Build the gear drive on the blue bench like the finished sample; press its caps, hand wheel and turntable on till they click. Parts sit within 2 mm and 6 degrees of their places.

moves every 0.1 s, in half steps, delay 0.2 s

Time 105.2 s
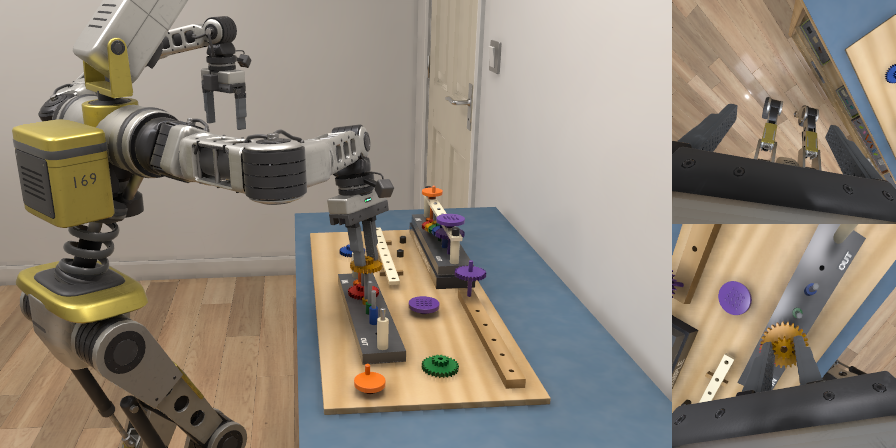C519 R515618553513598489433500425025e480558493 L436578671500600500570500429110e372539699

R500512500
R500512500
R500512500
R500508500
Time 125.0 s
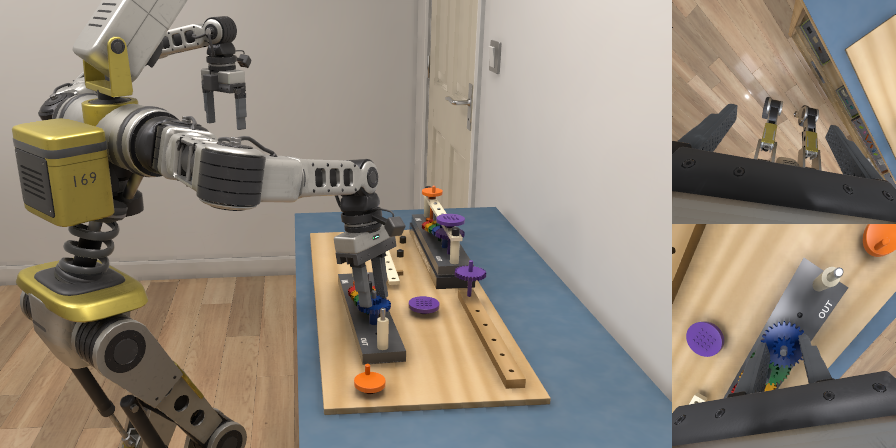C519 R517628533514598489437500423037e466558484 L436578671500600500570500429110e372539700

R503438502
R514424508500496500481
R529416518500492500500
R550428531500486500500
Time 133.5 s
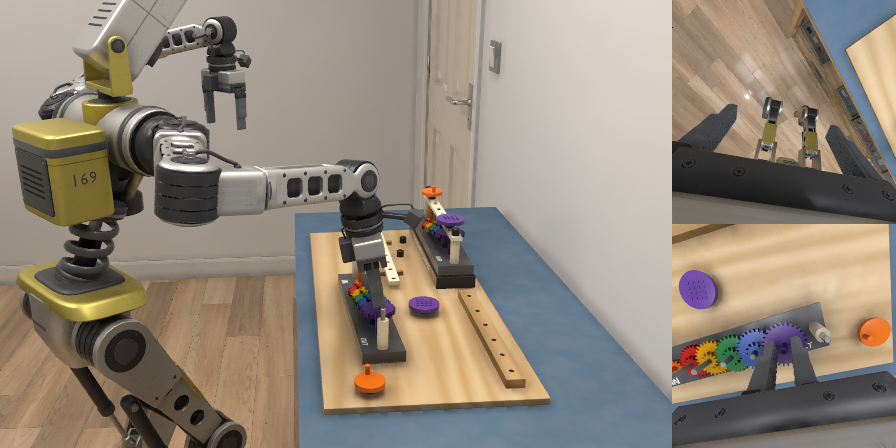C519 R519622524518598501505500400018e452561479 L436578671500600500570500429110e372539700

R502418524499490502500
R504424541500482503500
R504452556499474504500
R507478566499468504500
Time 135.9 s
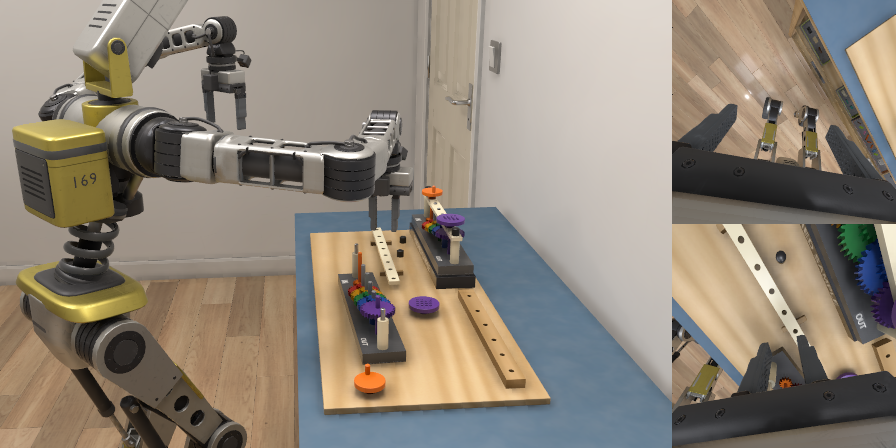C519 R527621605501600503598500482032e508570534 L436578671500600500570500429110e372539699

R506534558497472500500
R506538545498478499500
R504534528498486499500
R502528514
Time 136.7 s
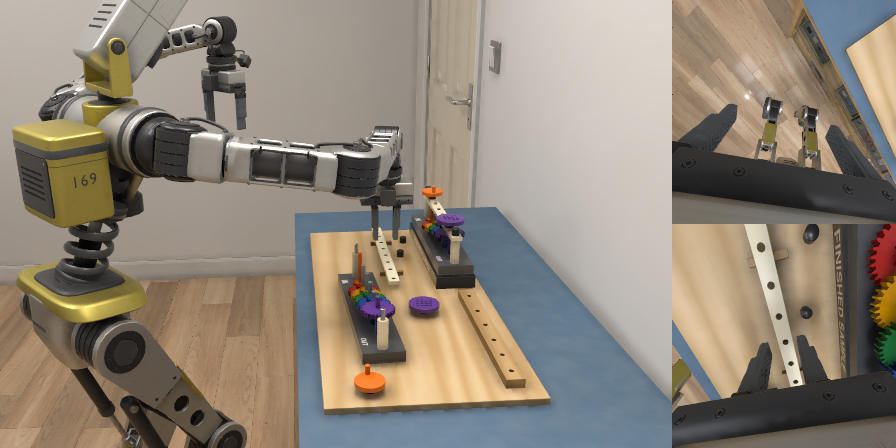C519 R528631619500600500600500506032e509574550 L436578671500600500570500429110e372539699

R501508498
R500518497
R499528494
R500534497
R500536497
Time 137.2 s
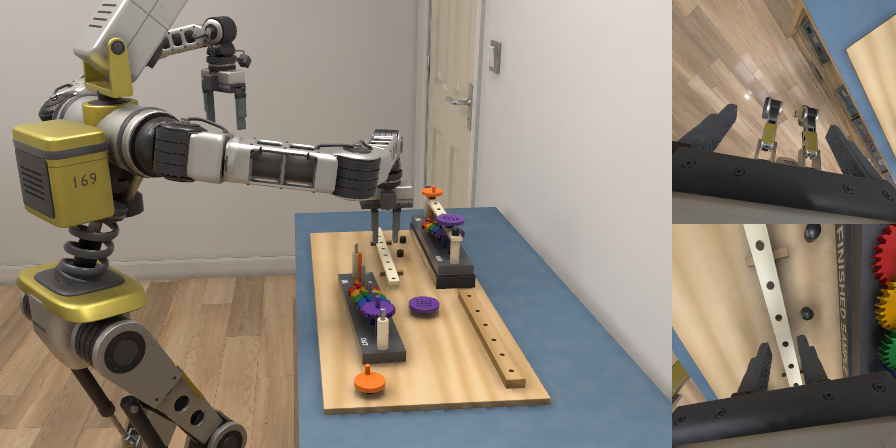C519 R528635619500600500600500506032e509575549 L436578671500600500570500429110e372539699

R500534500
R500526500
R500516500
R500506500
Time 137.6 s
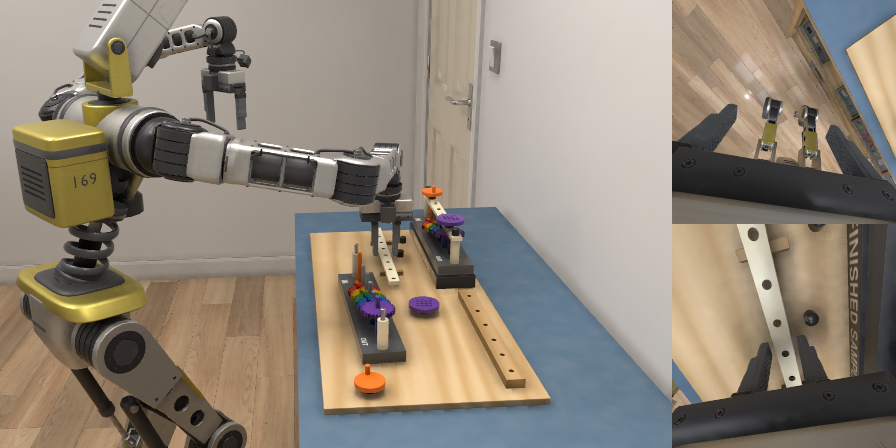C519 R528641619500600500600500506032e509578549 L436578671500600500570500429110e372539699

hold
R500502500500500500468
hold
R500500500
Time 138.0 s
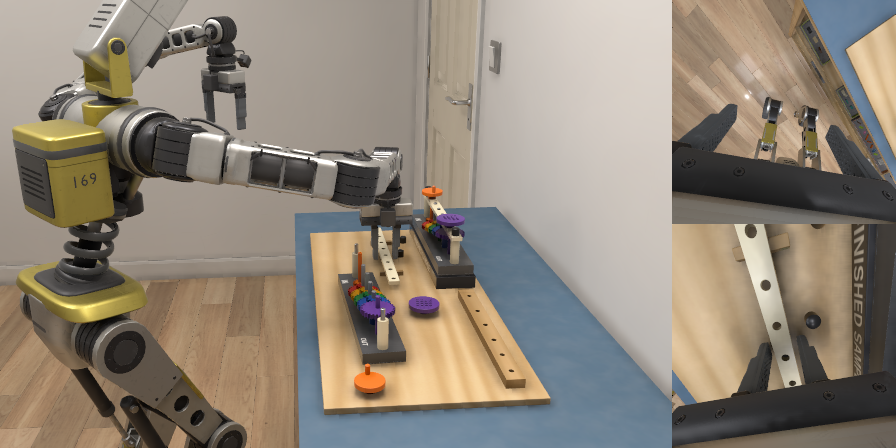C519 R528643619500600500600500506027e509579550 L436578671500600500570500429110e372539699

hold
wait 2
R498482499
R498464493
R497442475
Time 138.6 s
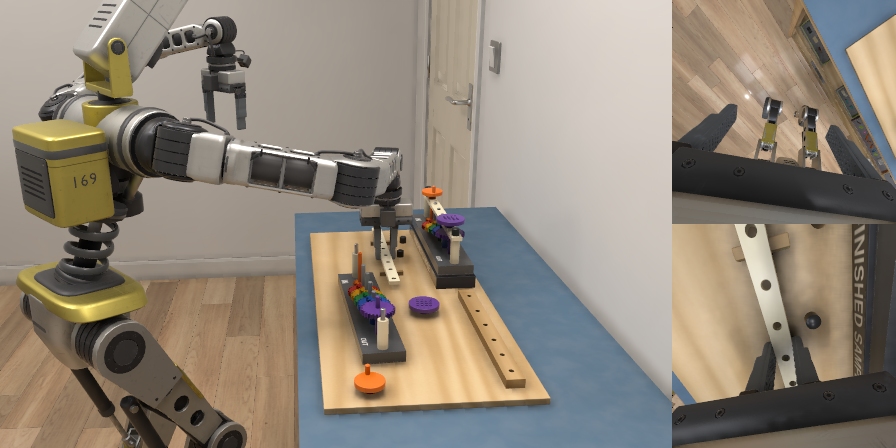C519 R528642619500600500600500506021e509578549 L436578671500600500570500429110e372539699

R494432452
R488434427500498500500
R484446409
R484460397500498500500
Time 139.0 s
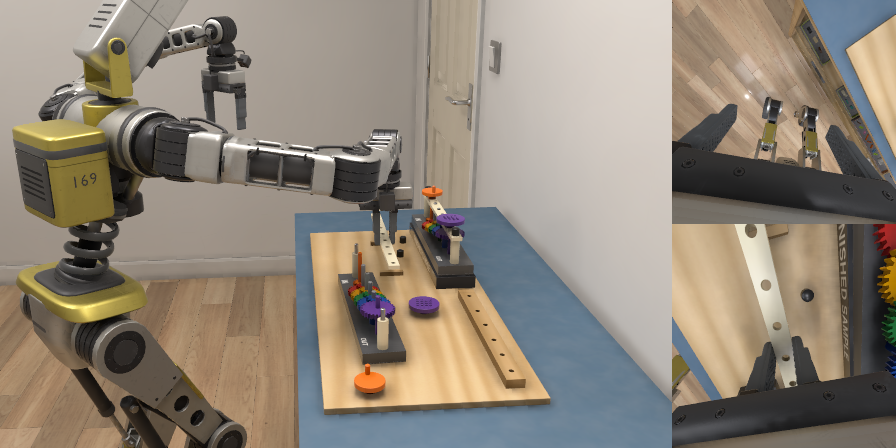C519 R526628609500600500600500506021e508573539 L436578671500600500570500429110e372539699

R484468394500498500500
R482472393499496502500
R482472393
R483474391499498502500
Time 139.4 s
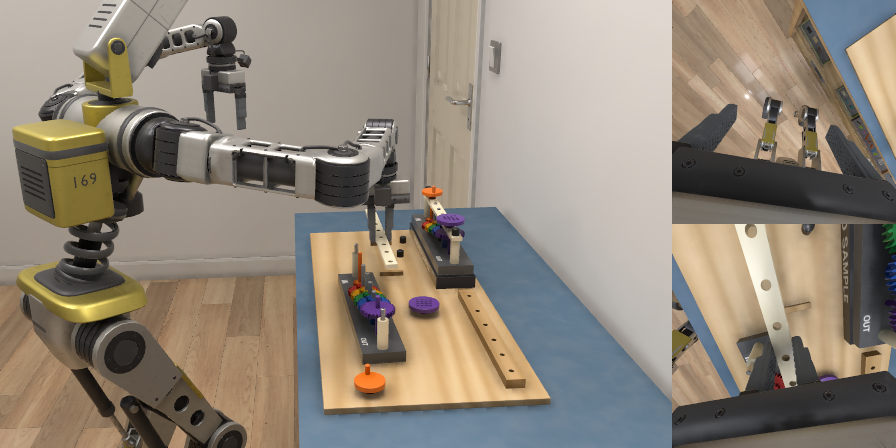C519 R523621587501600501600499508021e501568518 L436578671500600500570500429110e372539699

R483474391
R482476393499498502500
R482482393
R483498404500498500500e425488437
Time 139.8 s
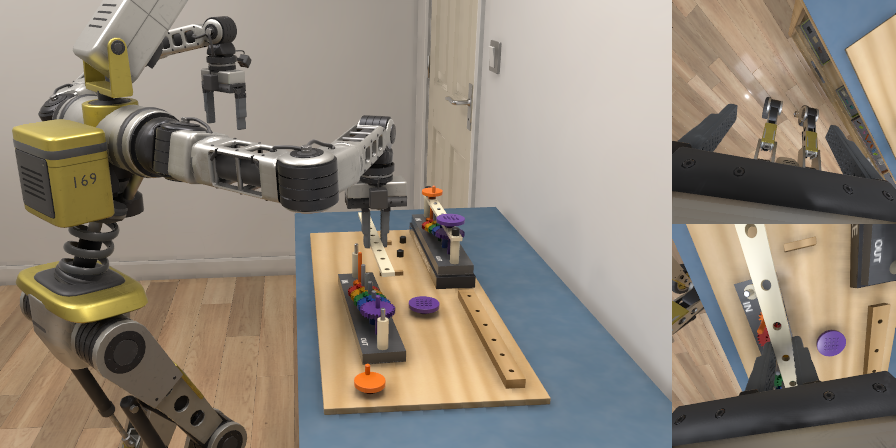C519 R519615564500600500600500510021e487563498 L436578671500600500570500429110e372539700

R487514419500498500500
R492526448
R496528476
R499518494
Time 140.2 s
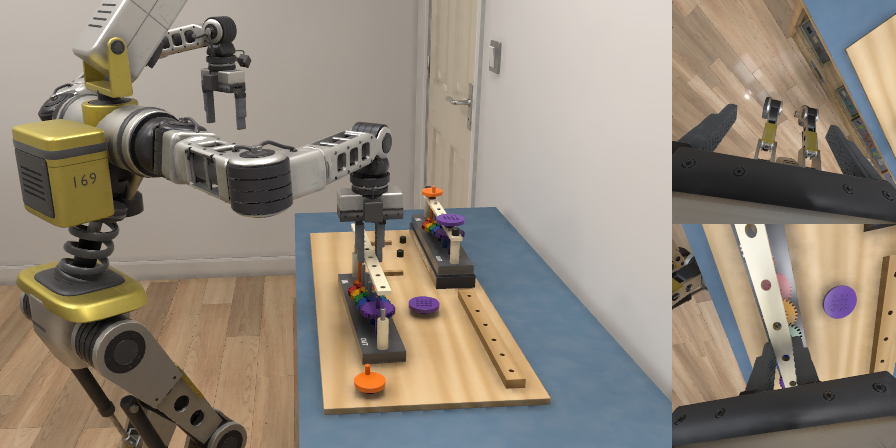C519 R516617547500600501599500511021e473561488 L436578671500600500570500429110e372539700

hold
hold
hold
R502502501500498500500
R503506500
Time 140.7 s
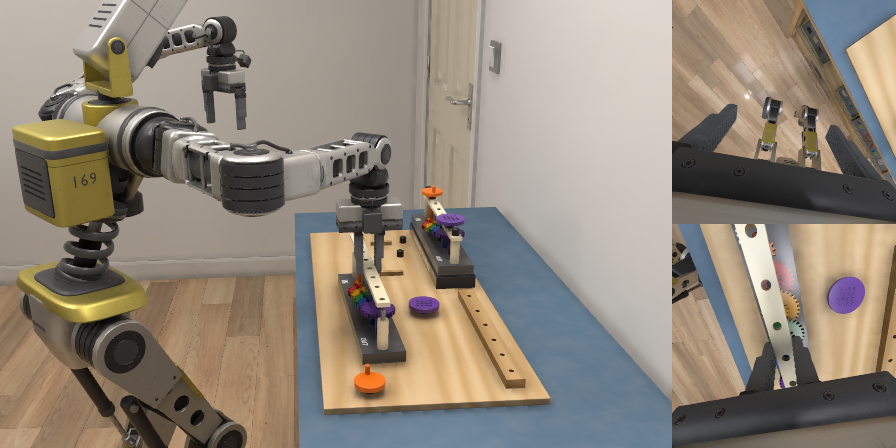C519 R516620546500600500599500511021e473561488 L436578671500600500570500429110e372539700

R501510498
R500510500
R500510500
R500510500
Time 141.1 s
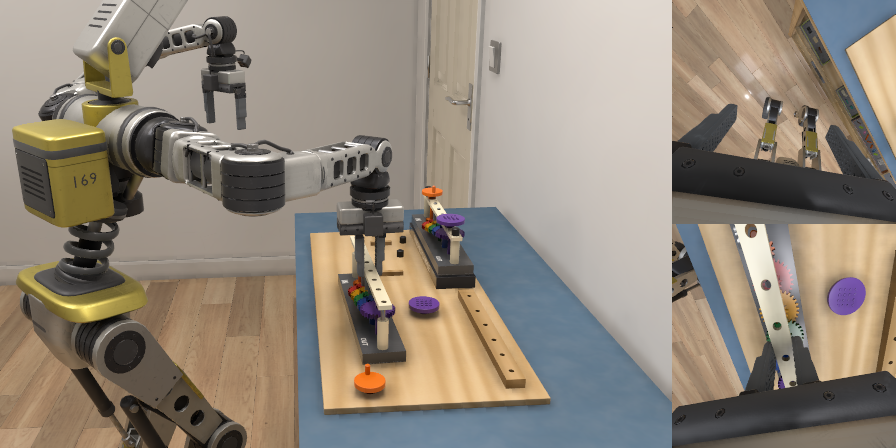C519 R516621546500600500599500512021e473561488 L436578671500600500570500429110e372539700

R500512500
R500512500
R500510500
R500510500
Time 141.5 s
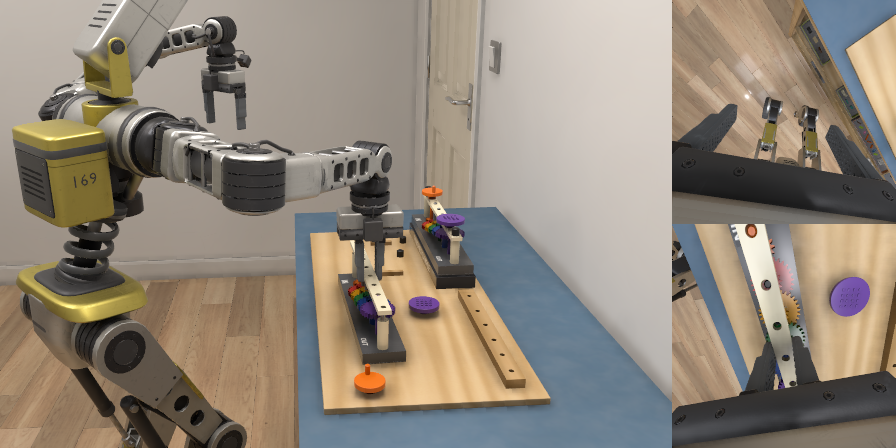C519 R516624546500600500599500512021e473561488 L436578671500600500570500429110e372539700

R500510500
R500510500
R500508500
hold
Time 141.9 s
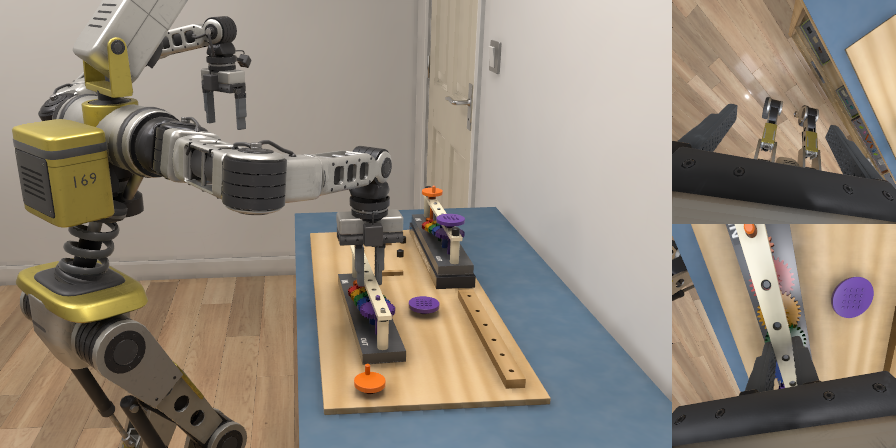C519 R516626546500600500599500512021e474561488 L436578671500600500570500429110e372539700

hold
hold
R502500501500500500511
hold
hold
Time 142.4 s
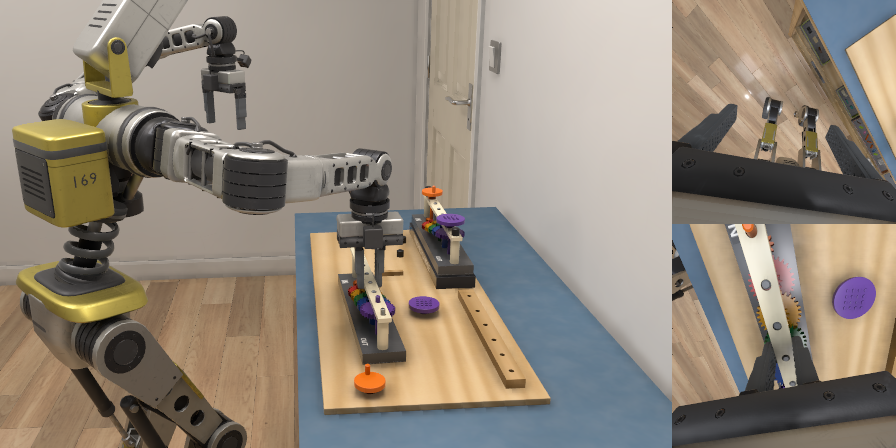C519 R516627546500600500599500512021e474560488 L436578671500600500570500429110e372539700

hold
R498492499
R498476499
R501456506501502498500
R502440517503506500500
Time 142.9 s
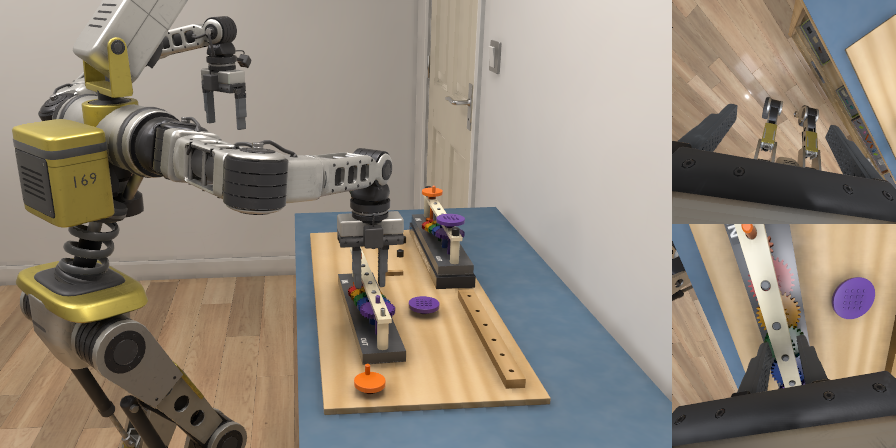C519 R516626546500600500599500512032e474560488 L436578671500600500570500429110e372539700

R506440535504514501494
R513456555506524502500
R515478569507530501500
R518494575508532499500
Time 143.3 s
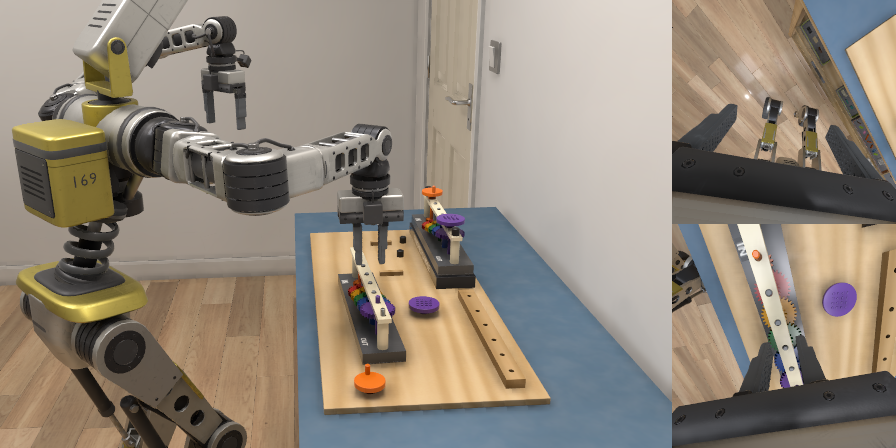C519 R517614551500600503600500504026e478561491 L436578671500600500570500429110e372539700

R517504576508532499500
R517510576508532499500
R516512573510532497500
R516510573510534497500
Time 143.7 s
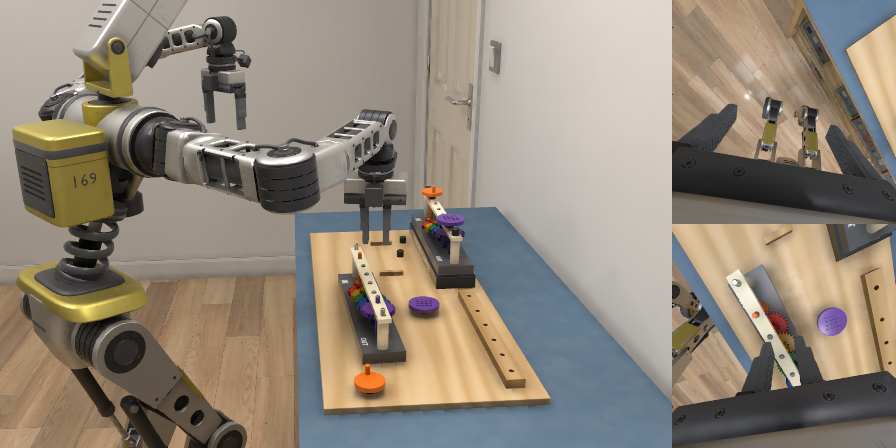C519 R520613567502600508598500481026e488564499 L436578671500600500570500429110e372539699

R518510575510534497500
R518510575509532495500
R518510575509532495500
R518510575508532496500e534506554
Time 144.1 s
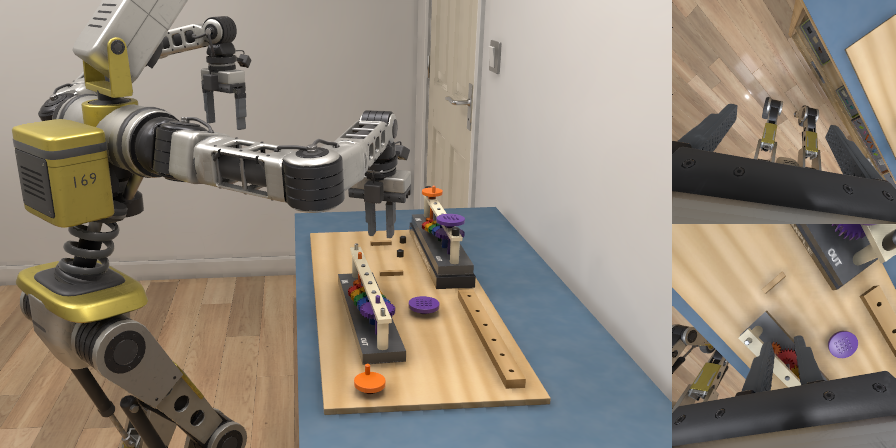C519 R524615583506599514591500458026e496566509 L436578671500600500570500429110e372539699

R519510573506532495500e531504554
R519508573508532493500
R519510573508534493500
R519510573508534493500
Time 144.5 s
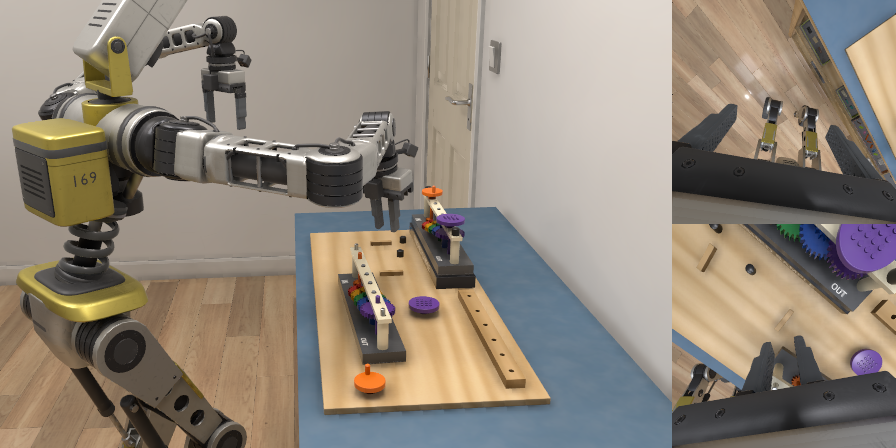C519 R528617597512598517580500440026e502567518 L436578671500600500570500429110e372539700

R519510573506532492500
R518510572506532492500
R518510572506532492500
R518510572505532491500
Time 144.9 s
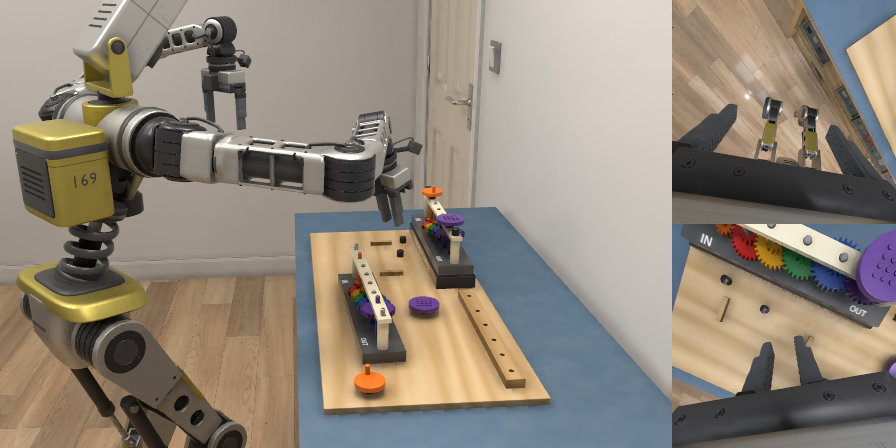C519 R533619614522596517561500421026e508571536 L436578671500600500570500429110e372539700

R519508570505532491500
R519508570505532491500
R519510570505532491500e498500584
R519516570503532492500
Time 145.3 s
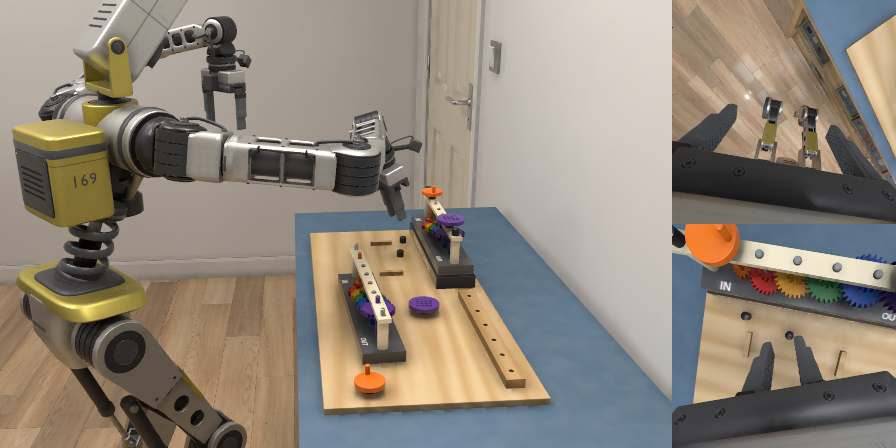C519 R537621630532594514540500408026e510573553 L436578671500600500570500429110e372539700

R518522565502530491500
R514530554502524491500
R509532537502518494500
R504530521
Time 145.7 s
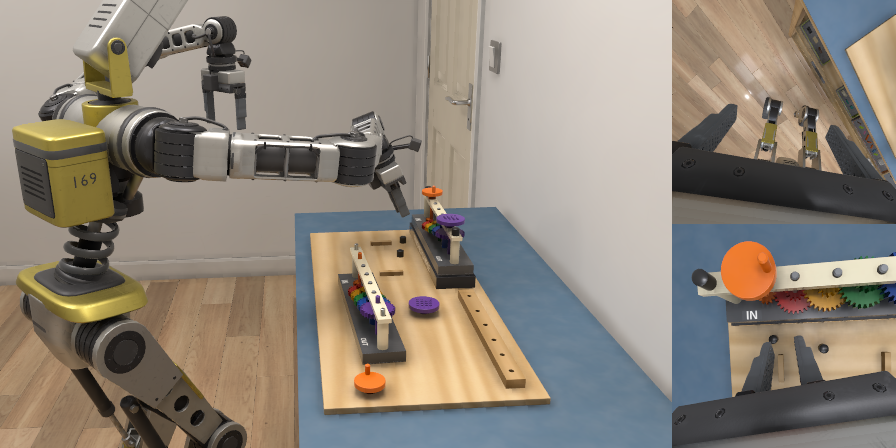C519 R540624642539592508520500402026e508573567 L436578671500600500570500429110e372539699

R503522510501504498500
hold
R500502500
hold
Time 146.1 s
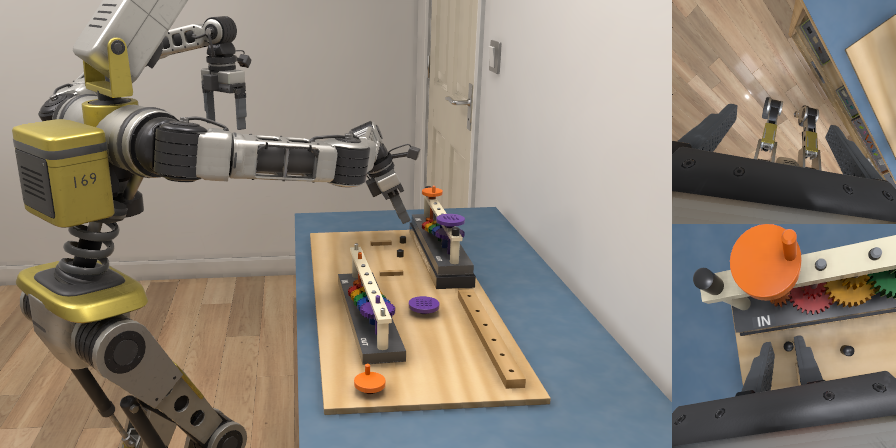C519 R542630648542591505511500401026e506576574 L436578671500600500570500429110e372539699

hold
R498510499
R500520497
R498528496
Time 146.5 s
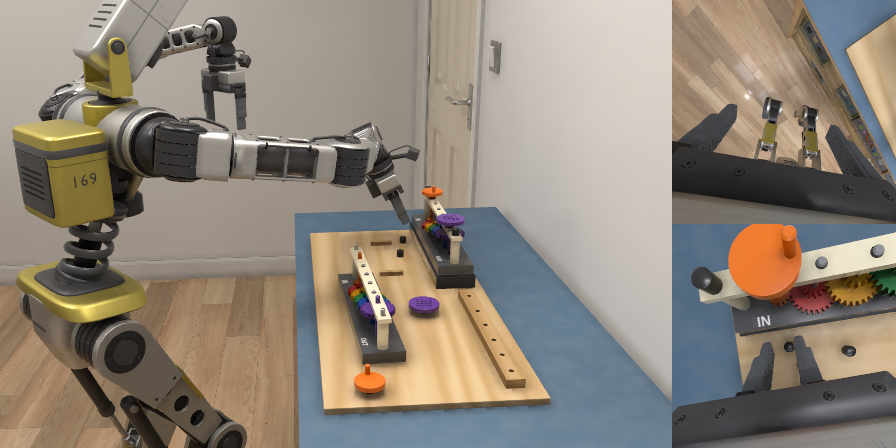C519 R542631648542590505511500401026e506576574 L436578671500600500570500429110e372539699

R498534496
R498536499
R500534500
R500526500
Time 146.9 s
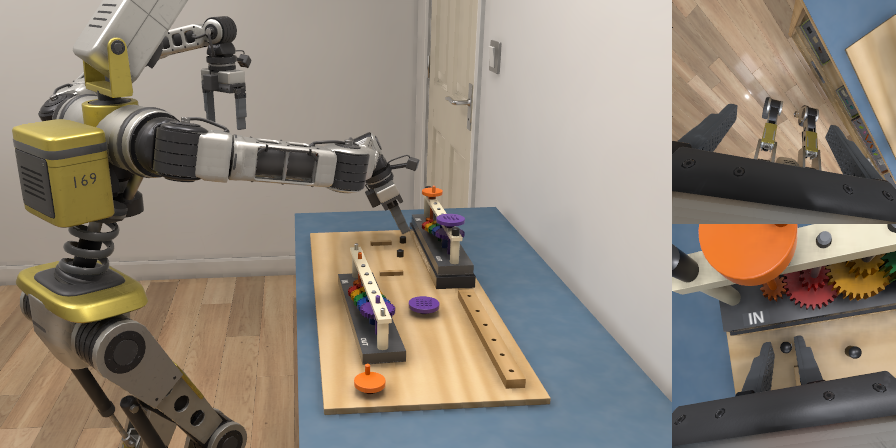C519 R541637647542590505511500401026e505579574 L436578671500600500570500429110e372539699

R500516500
R500508500
hold
hold
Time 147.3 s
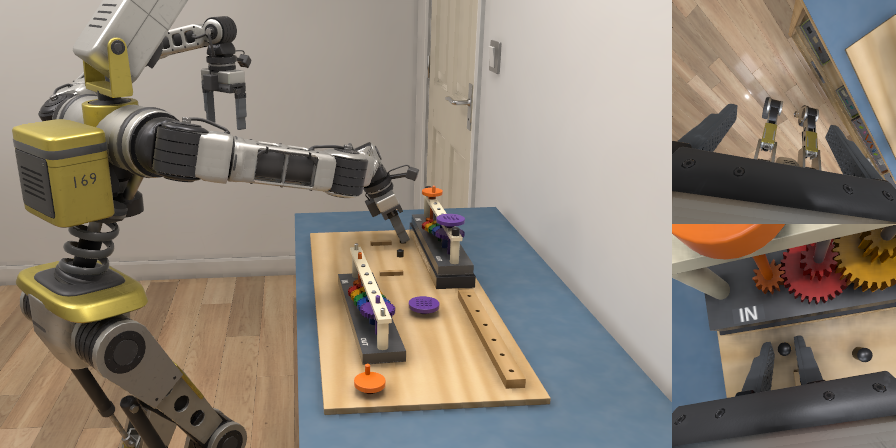C519 R541642647542590505511500401026e504581574 L436578671500600500570500429110e372539699

R500500500500500500474
hold
hold
hold
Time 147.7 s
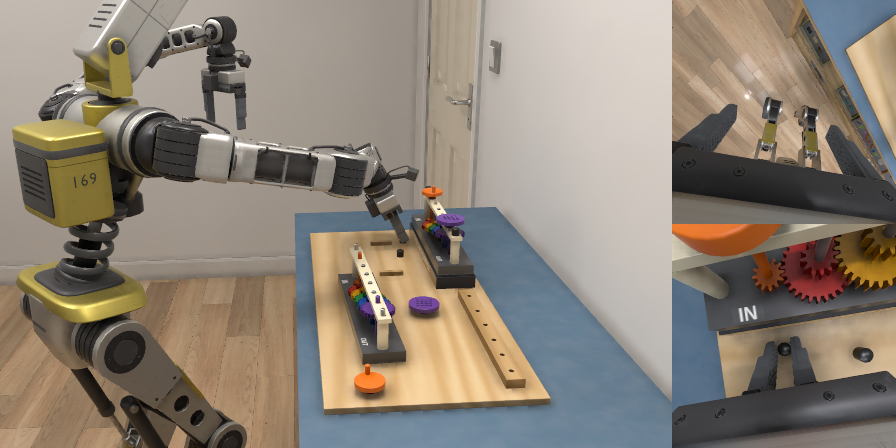C519 R541642647542590505511500401015e504582574 L436578671500600500570500429110e372539699

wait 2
R498484496
R496470489
R488458470500504500500
R478452450500508500500
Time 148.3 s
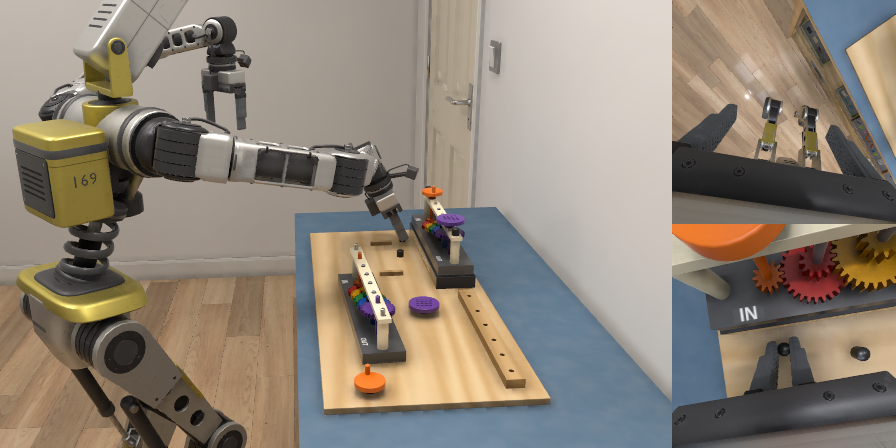C519 R541639646542590505512500401015e505580573 L436578671500600500570500429110e372539700

R470450431500512500500
R464456419499514502500
R459460413499514502500
R459462410499514502500
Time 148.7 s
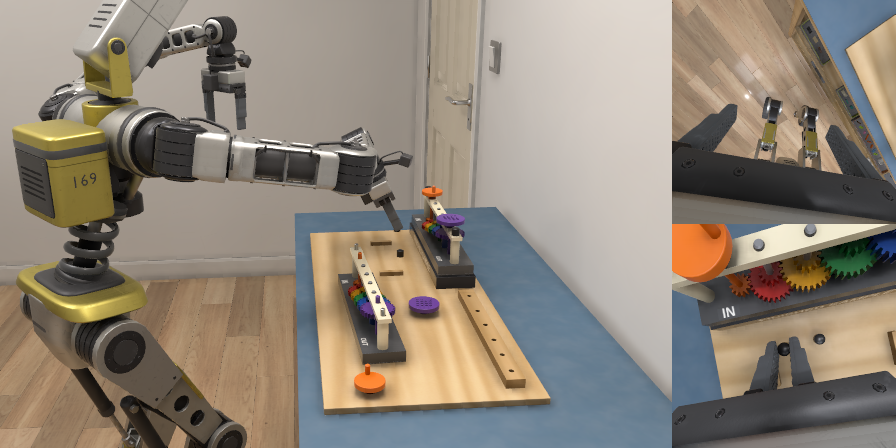C519 R536630635543590503505501400015e508577564 L436578671500600500570500429110e372539700

R459464410499516502500
R459466410499516502500
R459466410500516500500
R459466410498514499500e490478431
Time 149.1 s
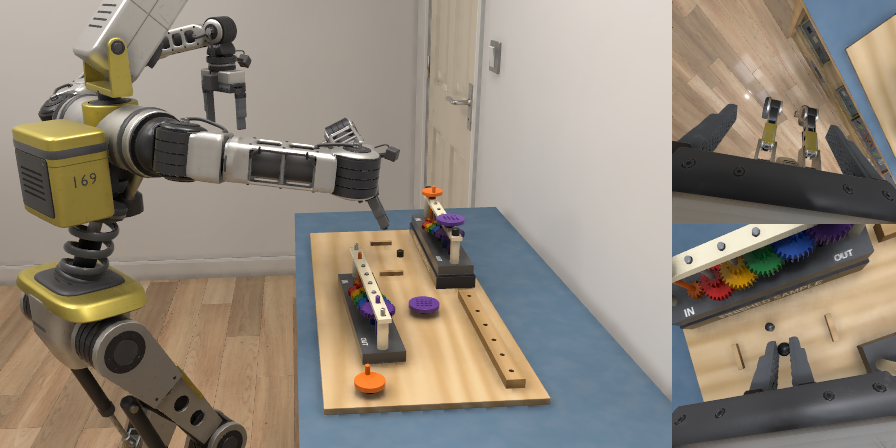C519 R526621614542591498493501400015e509573543 L436578671500600500570500429110e372539700

R459468410497514500500e486478426
R459474410499516502500e481484427
R462486418499514502500e479486433
R468500430499512502500
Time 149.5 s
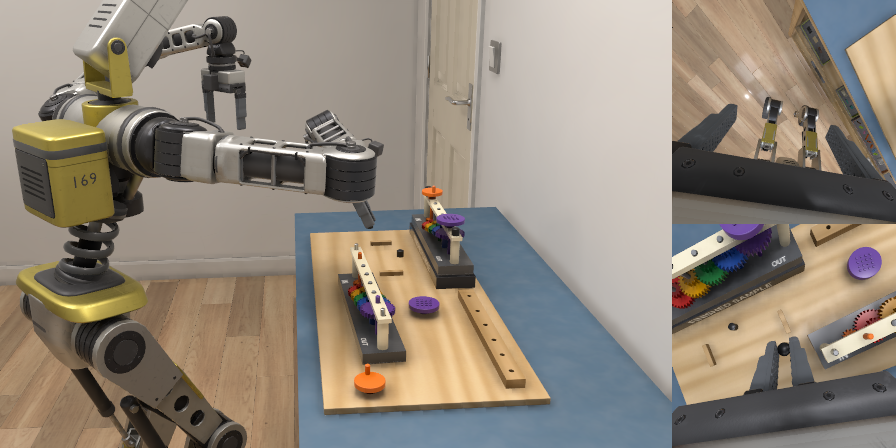C519 R517614595543590493483501401015e506569528 L436578671500600500570500429110e372539700

R479512456
R489518479500504500500
R498514493
hold
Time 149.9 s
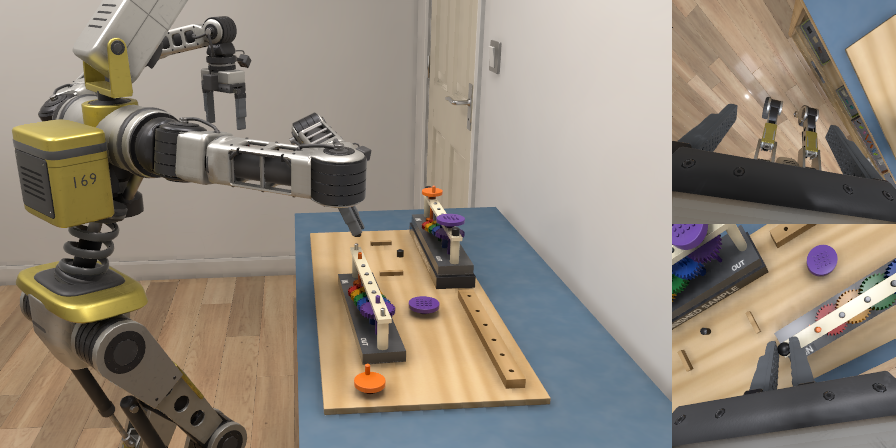C519 R512616585542590491477501403015e502568519 L436578671500600500570500429110e372539699

hold
hold
R500506500
R499512502
R499516502
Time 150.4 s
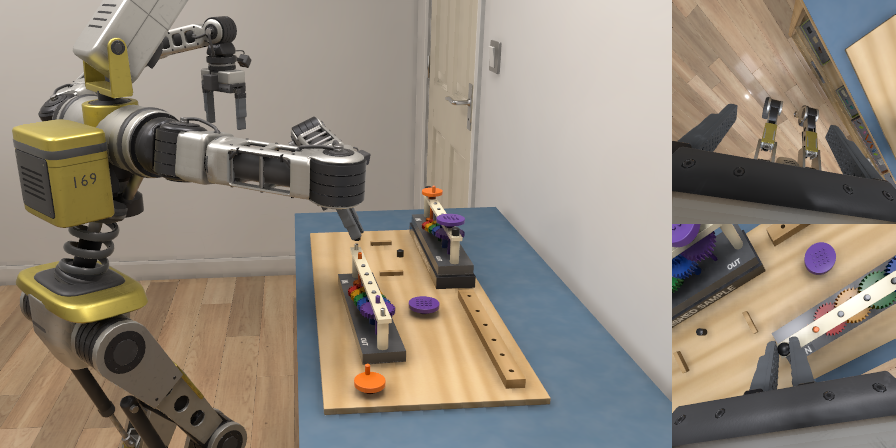C519 R512617585542590491477501403015e502569519 L436578671500600500570500429110e372539699

R500514500
R500514500
R500514500
R500510500
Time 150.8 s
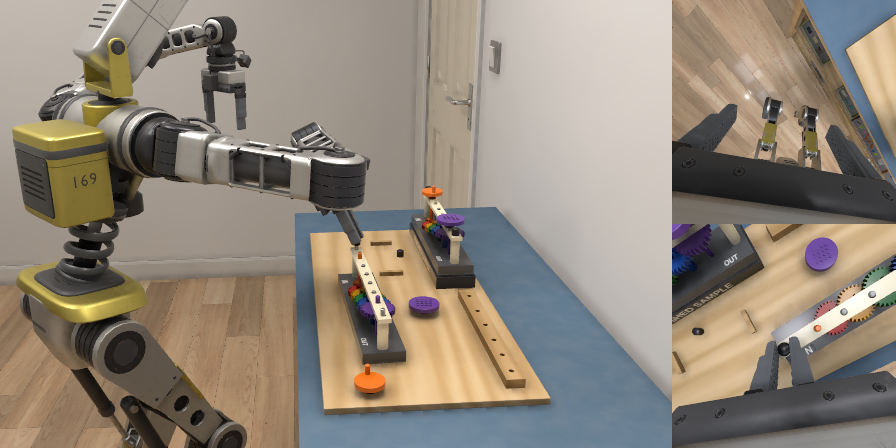C519 R512620585542590491477501403015e502570519 L436578671500600500570500429110e372539699

hold
hold
hold
R500508500
R500516500
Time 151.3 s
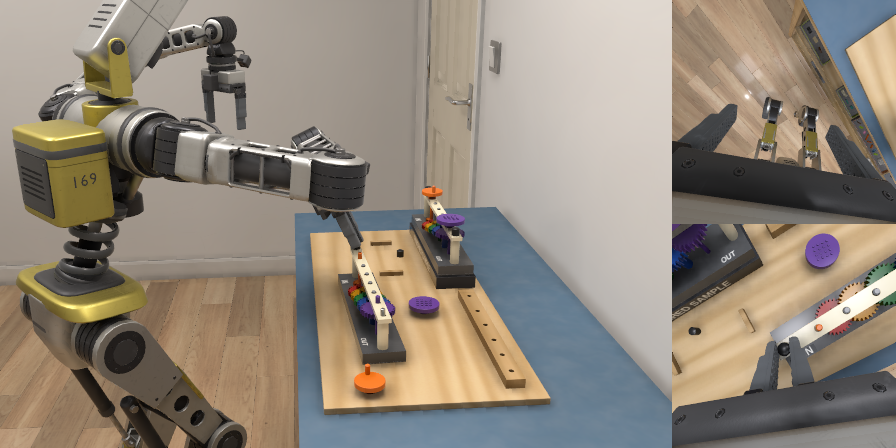C519 R512621585542590491477501403015e502570519 L436578671500600500570500429110e372539699

R500522500
R500530500
R501532498
R501534498
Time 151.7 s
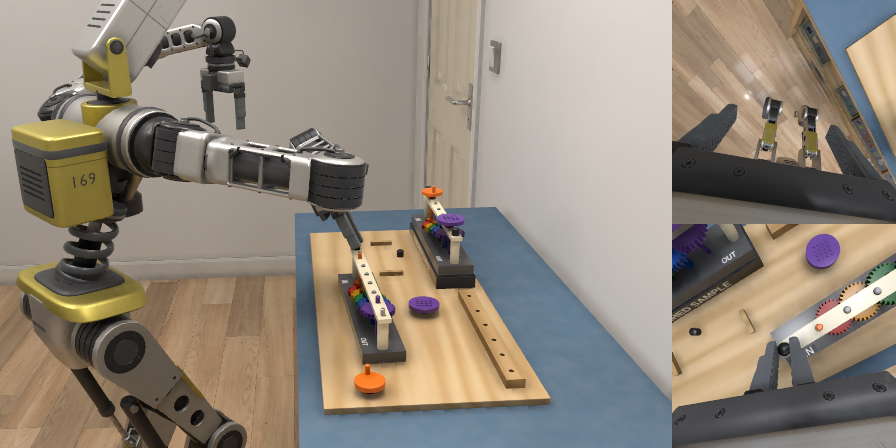C519 R512622585544589491477501403015e502570519 L436578671500600500570500429110e372539699

hold
hold
hold
R500520497
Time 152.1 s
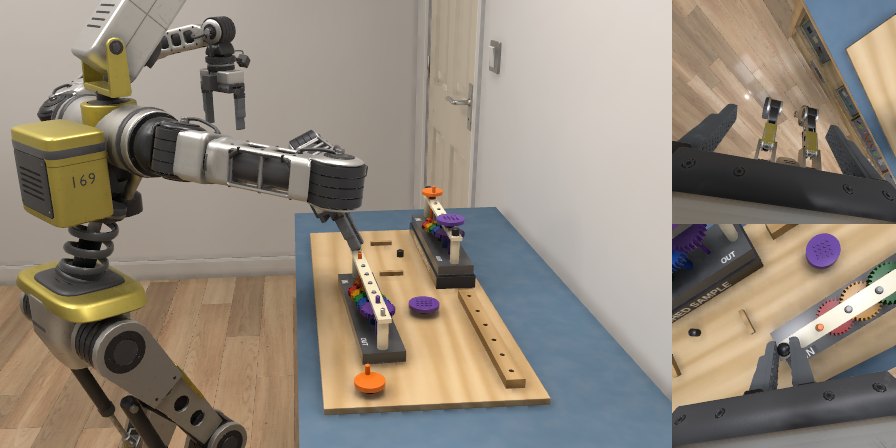C519 R512623585544589491477501403015e502571519 L435578671500600500570500429110e372539700

R500512497
R500506500
R500502500500500503511
R500500500
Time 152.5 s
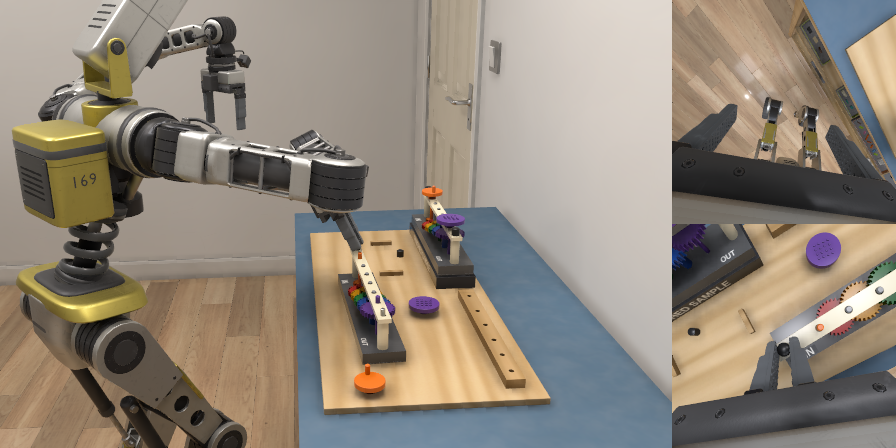C519 R512623585543590491477501403015e502571519 L436578671500600500570500429110e372539699

hold
hold
R500498500
R500486500
R500468500
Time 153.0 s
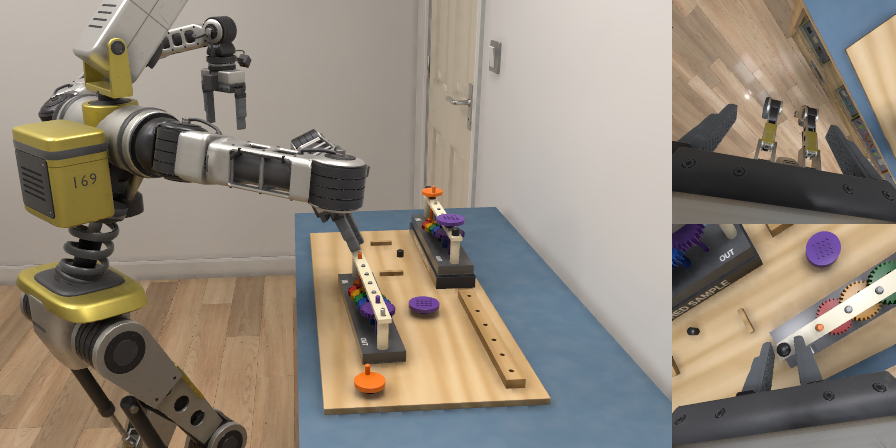C519 R512623585542590491477501403026e502570519 L436578671500600500570500429110e372539699

R504446505499500502500
R511432516500500503500
R525446540502500507500
R536472561501500511500
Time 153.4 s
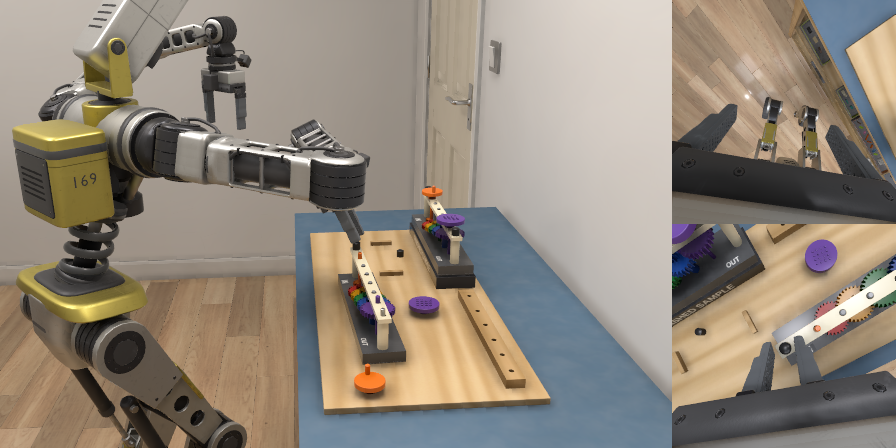C519 R512616585542590491477501403026e502569519 L436578671500600500570500429110e372539699

R546502574502500514500
R550526582503500515500e520506569
R552542583503500515500
R550546582505500514500
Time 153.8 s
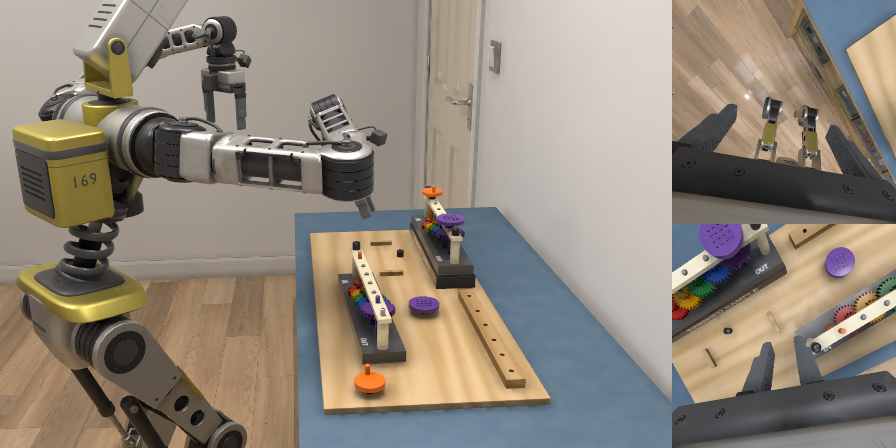C519 R519609597535593492477500403026e507568530 L436578671500600500570500429110e372539699

R548552578505498514500
R546556574503498512500
R539558563503500510500
R532556550502500507500
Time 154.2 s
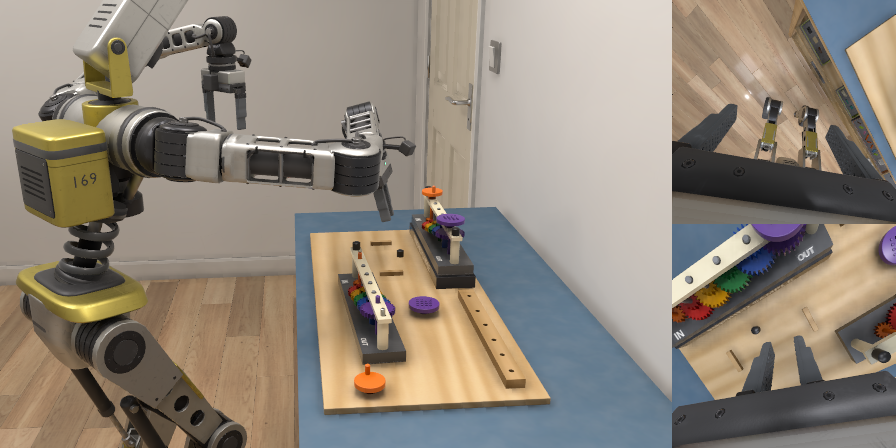C519 R531620616522597495477500403026e510573549 L436578671500600500570500429110e372539699

R520546530502500504500
R510534513
R505518504
hold
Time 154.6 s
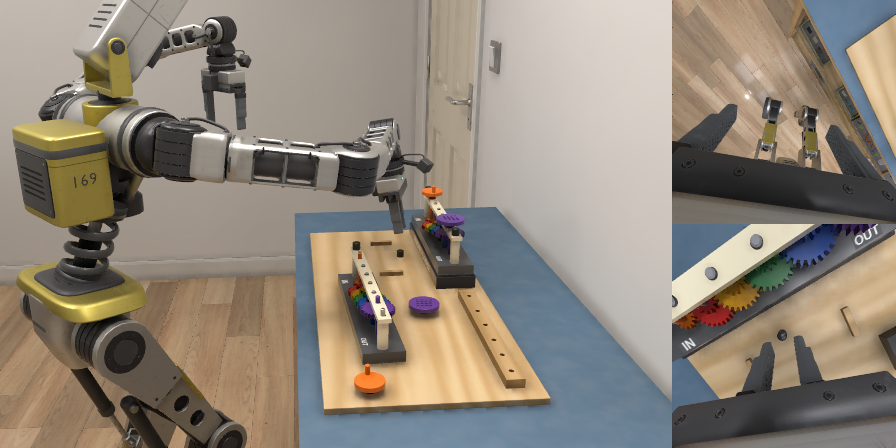C519 R537629625517598495477499403026e509576557 L436578671500600500570500429110e372539699

hold
hold
R500516500
R499534502
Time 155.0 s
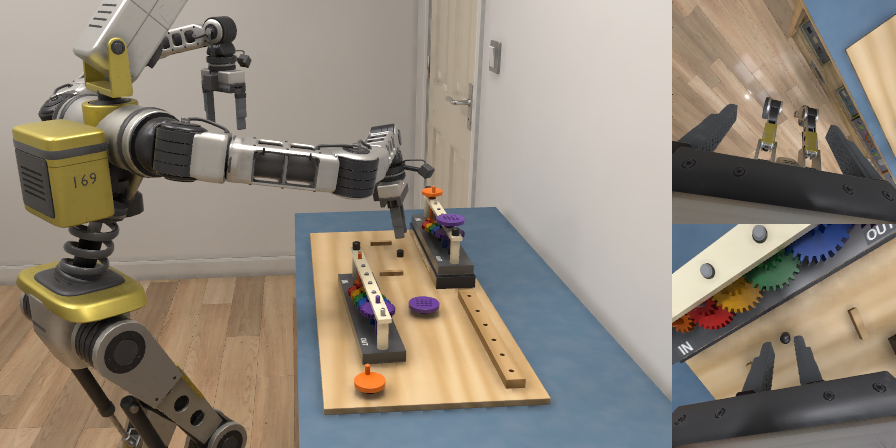C519 R537632625517598496477500403026e509577558 L436578671500600500570500429110e372539699

R499546502
R500546500
R501536498
R500522500
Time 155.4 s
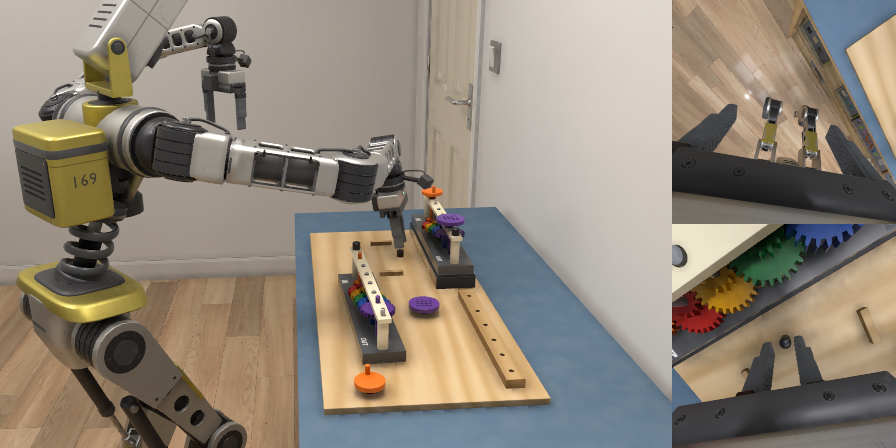C519 R537640625517598496477500403026e508580558 L436578671500600500570500429110e372539699

R500510500
hold
hold
R500500500502500501474
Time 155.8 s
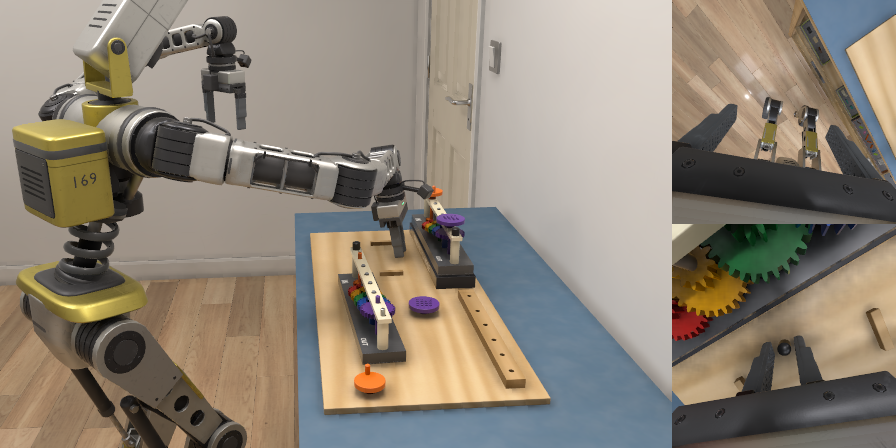C519 R537643625517598496477500403026e508581559 L436578671500600500570500429110e372539699

hold
hold
hold
hold
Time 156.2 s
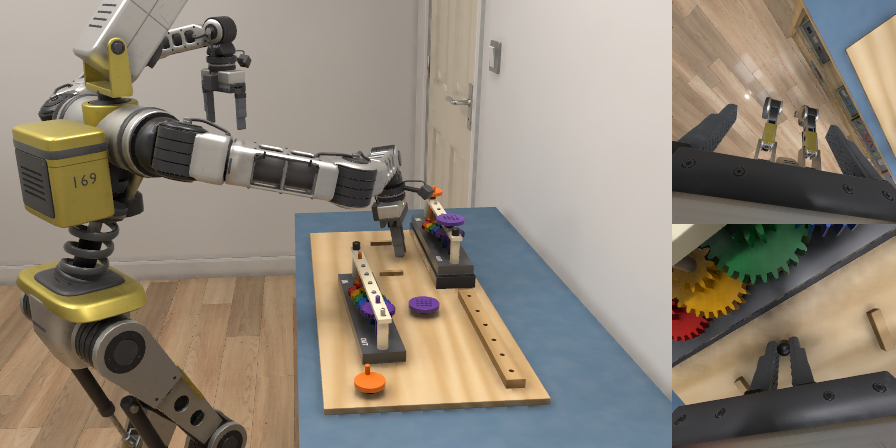C519 R537643625517598497477501403015e508581558 L436578671500600500570500429110e372539699

hold
R499484494
R498468483500498500500
R493456457500496500500
R489456429500494500500
R488462407500492500500
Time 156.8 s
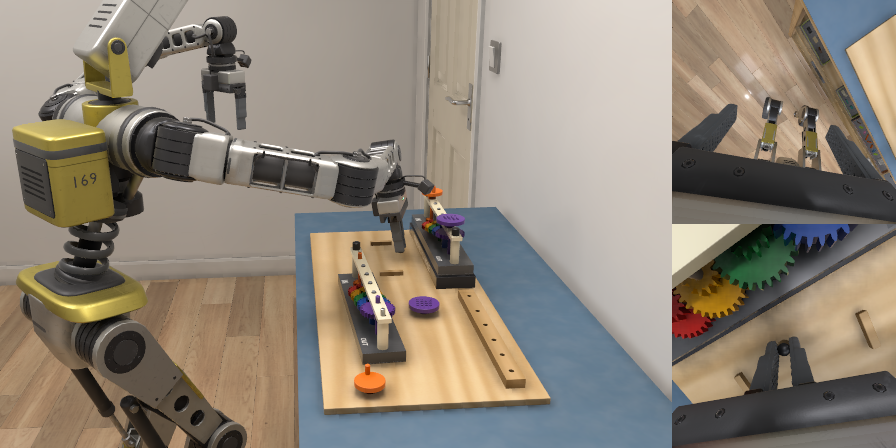C519 R536637621517598497478501402015e509579553 L436578671500600500570500429110e372539699

R486468398499490502500
R484474394499490502500
R483476391499492502500
R483478391499492502500
